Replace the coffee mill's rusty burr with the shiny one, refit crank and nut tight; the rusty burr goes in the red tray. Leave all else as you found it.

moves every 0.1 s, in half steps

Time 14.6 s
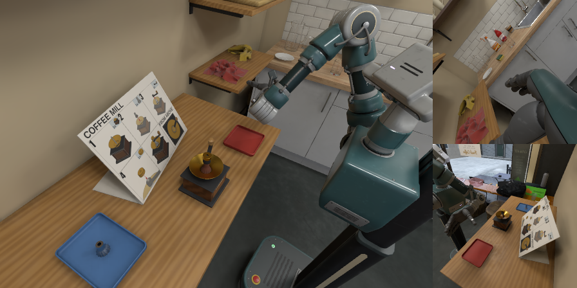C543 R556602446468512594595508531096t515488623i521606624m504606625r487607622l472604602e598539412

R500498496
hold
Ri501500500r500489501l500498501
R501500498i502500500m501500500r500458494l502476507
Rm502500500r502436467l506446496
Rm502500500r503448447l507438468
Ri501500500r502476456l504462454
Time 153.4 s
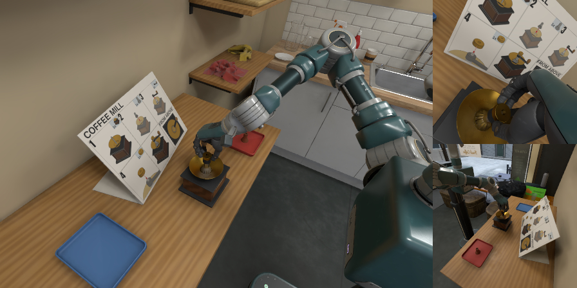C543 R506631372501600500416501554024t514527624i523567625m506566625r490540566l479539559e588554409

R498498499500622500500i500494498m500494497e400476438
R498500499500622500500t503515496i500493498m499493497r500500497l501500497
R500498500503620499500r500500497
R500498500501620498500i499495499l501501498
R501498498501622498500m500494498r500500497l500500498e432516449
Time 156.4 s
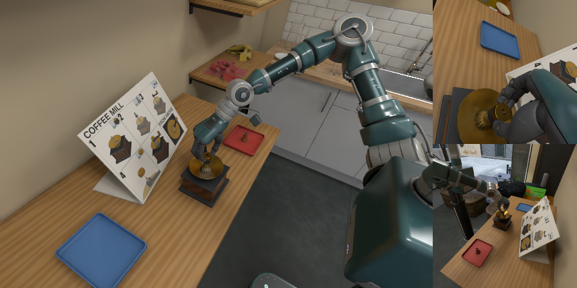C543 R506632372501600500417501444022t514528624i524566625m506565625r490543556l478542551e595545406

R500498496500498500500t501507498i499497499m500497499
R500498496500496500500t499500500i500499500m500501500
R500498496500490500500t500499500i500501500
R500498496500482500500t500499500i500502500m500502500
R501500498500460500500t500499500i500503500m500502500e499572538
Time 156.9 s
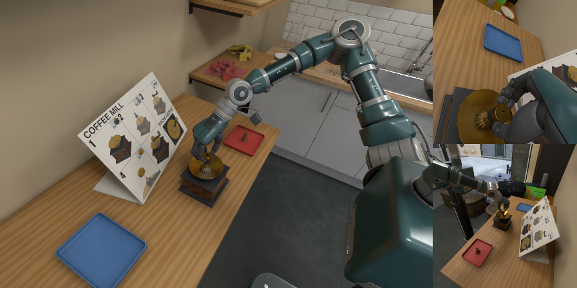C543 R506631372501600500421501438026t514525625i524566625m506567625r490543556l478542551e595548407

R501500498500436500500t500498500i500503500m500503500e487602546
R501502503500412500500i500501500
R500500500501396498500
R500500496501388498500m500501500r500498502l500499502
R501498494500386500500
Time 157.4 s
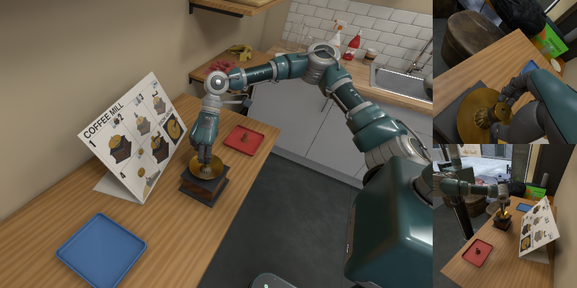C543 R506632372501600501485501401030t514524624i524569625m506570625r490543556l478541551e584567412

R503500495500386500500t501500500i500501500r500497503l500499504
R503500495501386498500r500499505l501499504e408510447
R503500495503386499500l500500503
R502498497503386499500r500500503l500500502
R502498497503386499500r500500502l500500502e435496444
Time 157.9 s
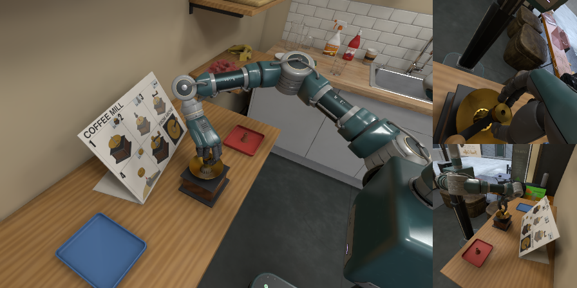C543 R506632372500600500574500433031t515524625i524570625m506570625r490540562l478540556e563570400

R501498498503388499500r500500502e447478444
R501498498503388499500r500500502e460460445
R501498498503386499500r500500502l500500501e472456452
R501498498503386499500r500500502e487448458
R501498498502386501500
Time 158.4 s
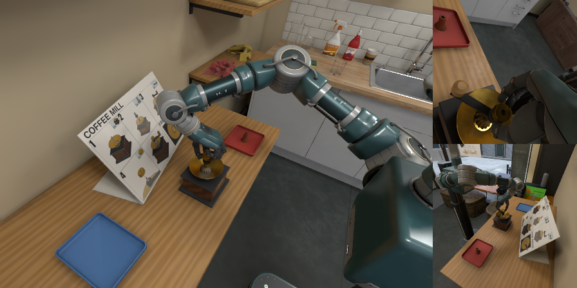C543 R506631372501600500599500515031t515524624i524570625m506570625r490540565l478540558e555561389

R501498498502386501500r500500501l501499501e512460491
R501498498500388500500
R501498498501388498500
R499500497501388498500
R500500496502386501500
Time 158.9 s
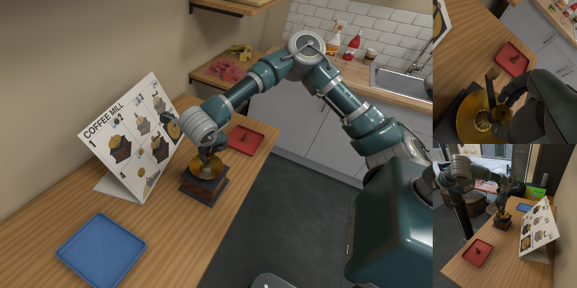C543 R506631373501600500533500594031t515524625i524570625m506570625r490540566l479539559e562553391

R500498496500388500500
R500498496500388500500
R499498497500388500500
R500500496500388500500
R502500497500388500500
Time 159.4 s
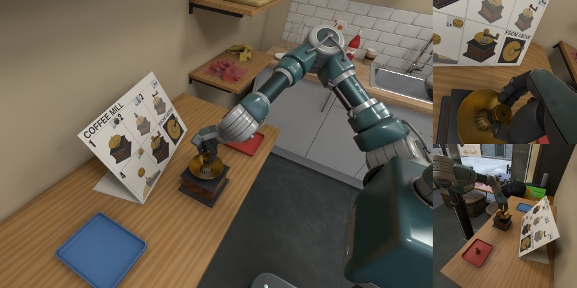C543 R506631372501600500440501580031t515524625i524570625m506570625r490540566l479539559e579553404

R502500497499388502500e595530555
R501498498499394502500
R501498498501432503500
R498498499501472503500
hold
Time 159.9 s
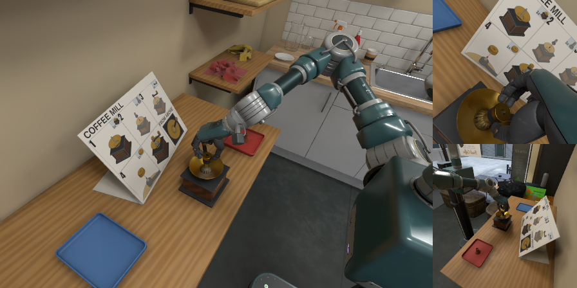C543 R506631372500600501402500522031t515524625i524570625m506570625r490540566l479539559e595558413

hold
hold
hold
hold
R504500498
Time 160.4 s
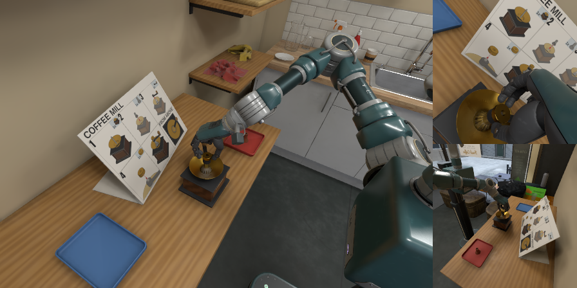C543 R506631372500600501403500522031t515524625i524570625m506570625r490540566l479539559e595559413

hold
hold
R501500498
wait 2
Rt500506500i500496500m500495500
R500498496500502500500
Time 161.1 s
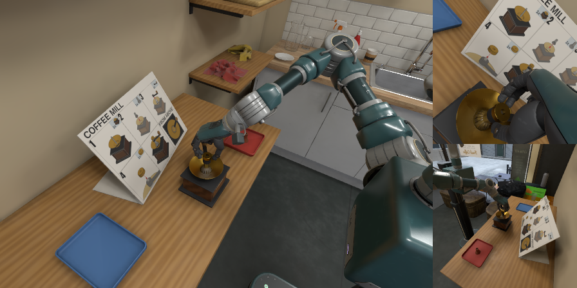C543 R506632372500600501403500522029t515525625i524569625m506569625r490540566l479539559e596559413

R500498496500510500500i500496500m500495500
R499498497500520500500t500500499
R499500497500542500500t501506499m500497499
R500500496500564500500t502512497i499496499m500496498r500500497l500500498e450478474
R500500496501588498500t502517496i499495499m500495498l501500497
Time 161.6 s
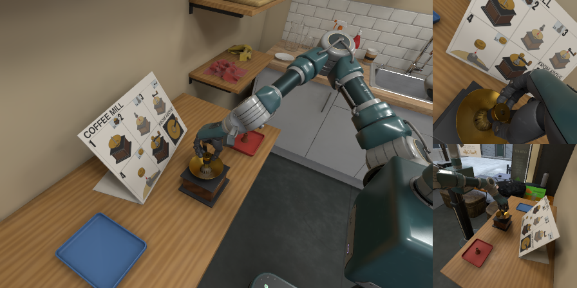C543 R506632372500600500412500548023t514527624i524566625m506565625r490540565l479539559e590557410

R499500497501604498500r500500497
R498500499500612500500i499493498m500493498r500500497l501501497e408482443
R498498499500612500500t503515496r500500497
R500498500500612500500t504515496r500500497l500500498
R500500500501612498500r500500497l500500498
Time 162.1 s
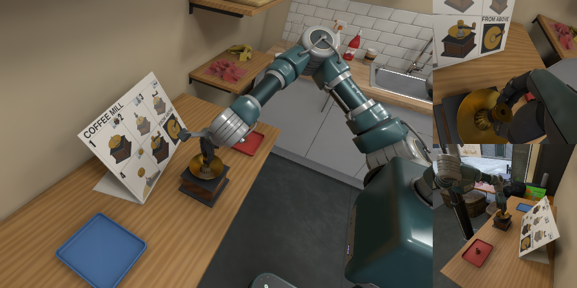C543 R506632372500600500476500597022t513528624i524565625m506565625r490540561l479540555e569553397

R500500500501614498500e438516455
R501500498500614500500i499495499m500494498r500501497l500501498
R503500499500612500500e456514463
R503500499500612500500e465508468
R503500499500614500500t504516496r499501499l500501499
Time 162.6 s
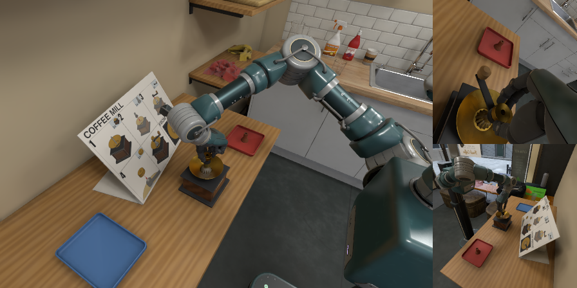C543 R506632372500600501573499568022t514528624i524565625m506564625r491541557l479541552e557556387

R503500499498614499500
R503500499498612499500e493530508
R503500499500612500500i499494498r500502499
R503500499499614502500
R503500499499608502500
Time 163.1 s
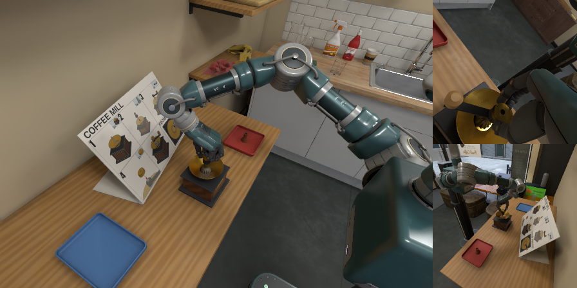C543 R506632372501600501597500478022t514527625i524565625m506564625r490543556l478542551e556562390

R503500499497570501500
R503500499498530499500
hold
hold
R503500499499516502500t505519494i499493498m500493497
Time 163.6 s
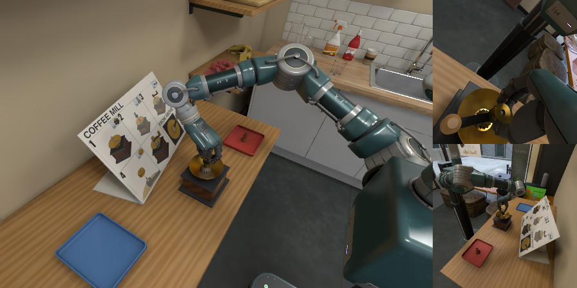C543 R506632372501600501586499449022t514527625i524565625m506564625r490543556l478542551e559563394

R503500499499532502500t506525492i499490498m499490496
R503500499499540502500t506526491i498490497
R503500499500540500500
R504500498500542500500m500490496
R504500498500542500500
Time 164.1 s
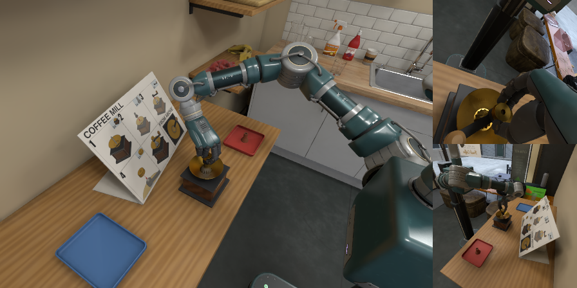C543 R506632372501600501566500425021t515528624i523565625m505564625r490543556l478542551e564563398

R504500498499542502500
R504500498499542502500
R504500498499542502500
R504500498500542500500
R504500498500542500500
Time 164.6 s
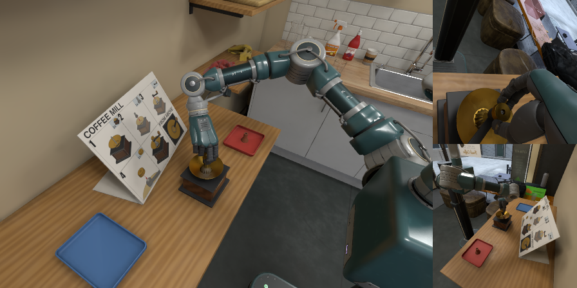C543 R506632372501600501535500406021t516528624i523565625m505564625r490543556l478542551e571562403

R504500498500540500500t503525492i499489497l500500499
R504500498499540502500e534508524
R504500498499542502500
R504500498499542502500
R502500497500542500500
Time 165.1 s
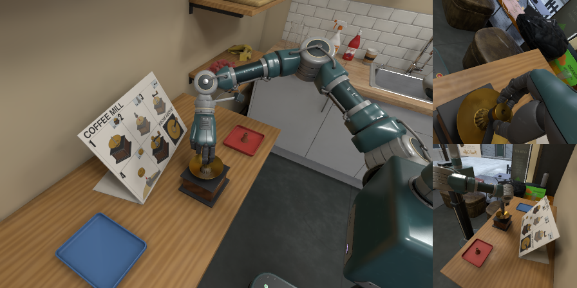C543 R506632372501600500501500400021t513528624i524565625m505564625r490543556l478542551e579561408

R502500497500542500500e532502516
R502500497499542502500e536510521
R502500497499542502500t506525491
R502500497499542502500
R502500497500540500500e530494508
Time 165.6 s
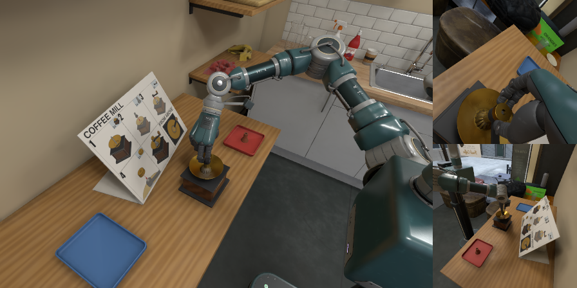C543 R506632372501600500466500406021t513528624i524565625m505564625r490543556l478542551e588560411

R502500497502540501500e531502511
R502500497502542501500
R502500497499542502500e529502510
R502500497499542502500
R501500498499540502500t508525492m500489495
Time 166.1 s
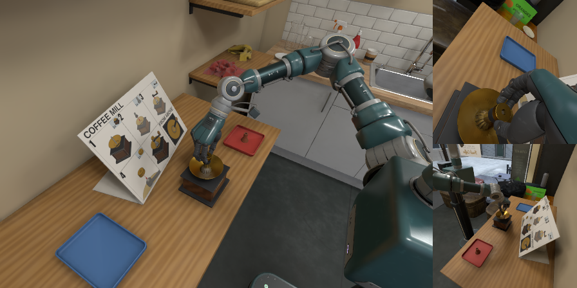C543 R506632372501600500435500424021t512529624i524565625m506565625r490543556l478542551e595559413

R499500497502526501500
hold
hold
Rt510525491
hold
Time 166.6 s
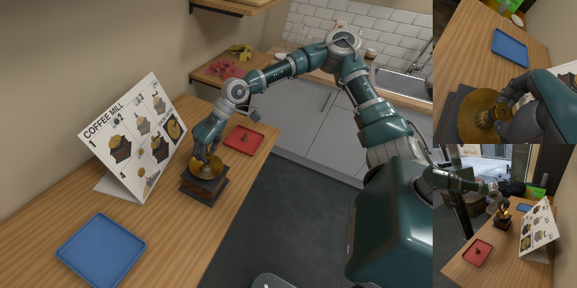C543 R506632372501600500427501431021t513529624i524565625m506565625r490543556l478542551e596556412

R502498497t505513497i499495499m500494498
Rt499500500i500499500m500500501
R502496497500502500500t499499500i500501500m500501500
Rt500499500i500502500m500501500
R501484498t500499500i500502500m500502499
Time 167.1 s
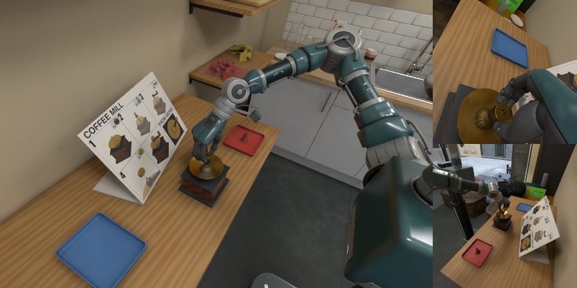C543 R506632372501600500427501432025t512526625i524567625m506567626r490543556l478542551e596555412

R499462497t500498500i500503500m500503500
R500440496500494500500t501491500i500508500m500508500r500498504l500499503
R503428495500484500500t502487500i499513500m500513500r500499504
R517424491500470500500t502484500i499517500m500516500r500498507l501498506
R542428483500456500500t502483500i500518500m500517500l501499503
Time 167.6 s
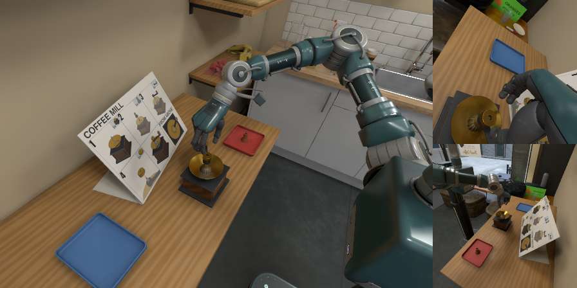C543 R507618372501600500435501424051t514514625i524580626m506580626r490541560l478540554e598553411

R561436478500452500500t501482500i500518500m500518500r500500503
R568446474500454500500t501482500i500516500m500518500r500500502l500500502
R560460477500462500500t500484498i500511499m500515499r500500502l500500503
R543472481501470498500i500507498l500500502
R526482487501482498500r500500502l500500502
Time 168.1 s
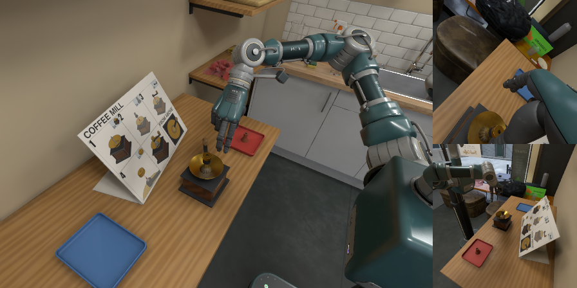C543 R521605367500600500465500406096t515489623i524601626m506605625r490541565l478539558e605554413

R511492493r500499501
R505498496498498499500l501500501
hold
hold
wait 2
R500500496
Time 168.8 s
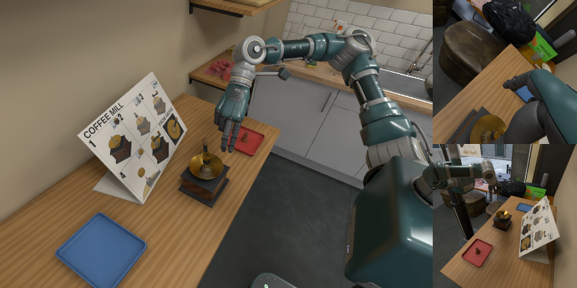C543 R523604367500600500469500405096t515488623i524601626m506606625r490540566l479539560e605554413

R499500495
hold
R500498496
hold
hold
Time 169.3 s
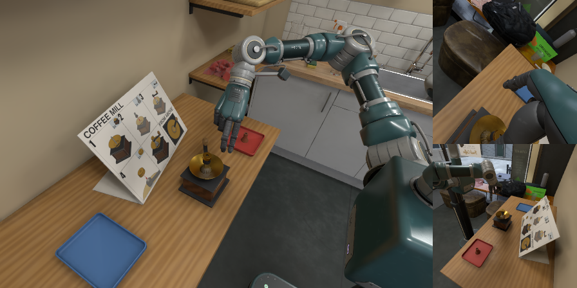C543 R522604367500600500469500405096t515488623i524601626m506606625r490540566l479539560e605554413

hold
hold
hold
hold
hold
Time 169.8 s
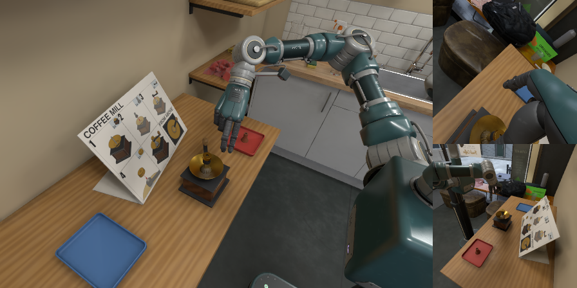C543 R522604367500600500469500405096t515488623i524601626m506606625r490540566l479539560e605554413

done
